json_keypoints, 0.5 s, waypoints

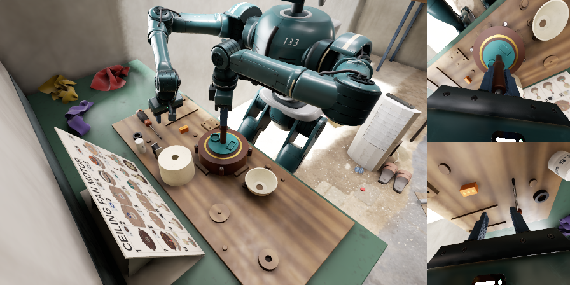R 459 -204 908, -5 -37 -93, 99 -14 0, 48. L 385 45 1011, 0 -1 -100, 74 68 -1, 22. Base. Camera 784 460 1485, -46 -54 -71, -75 66 -1
{"right": {"points": [465.1, -159.9, 1019.1, 425.1, -199.1, 907.7, 492.3, -208.4, 907.5]}, "left": {"points": [384.9, 45.9, 1131.4, 400.2, 58.9, 1011.2, 369.4, 30.7, 1011.5]}, "base": [0.0, 0.0, 0.000]}

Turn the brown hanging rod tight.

{"right": {"points": [465.0, -159.8, 1019.3, 425.0, -199.1, 907.9, 492.3, -208.4, 907.6]}, "left": {"points": [385.4, 45.0, 1131.4, 406.1, 63.4, 1011.2, 364.7, 24.6, 1011.5]}, "base": [0.0, -0.1, 0.000]}
